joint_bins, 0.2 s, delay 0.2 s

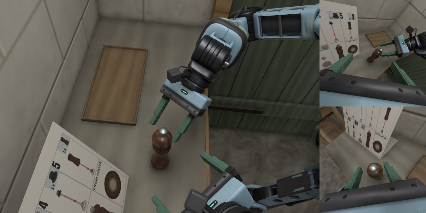R joints 61 43 -50 128 -128 67 14, 453 -84 187, 42 57 -71, 81 -59 0, 62. L joints 47 27 -22 141 -127 86 24, 414 82 280, 47 -68 -56, -68 -68 25, 110. Torso joints 450. Base. Camera 462 279 766, 2 -60 -80, -99 -9 5

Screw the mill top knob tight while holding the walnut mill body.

109 135 129 126 119 101 121 175 128 128 128 128 128 128 128 255 128 128 128 128
